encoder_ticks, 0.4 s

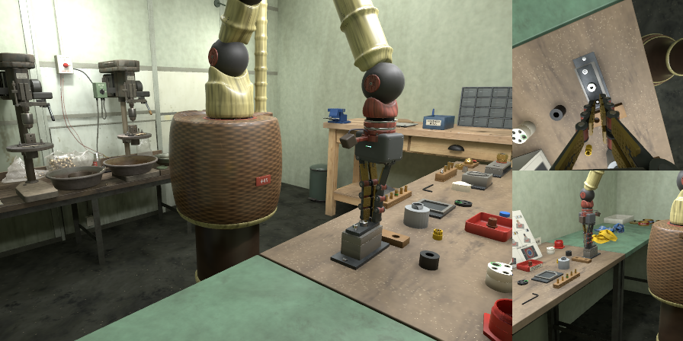R joints 2 30 33 90 0 27 -78, 592 -21 906, 1 0 -100, -97 25 -1, 9. Torso joints 341. Base. Camera 963 -682 1174, -74 63 -23, 65 76 -1
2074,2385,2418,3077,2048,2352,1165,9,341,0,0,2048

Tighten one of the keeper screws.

2079,2388,2419,3068,2050,2357,1793,5,341,0,0,2048
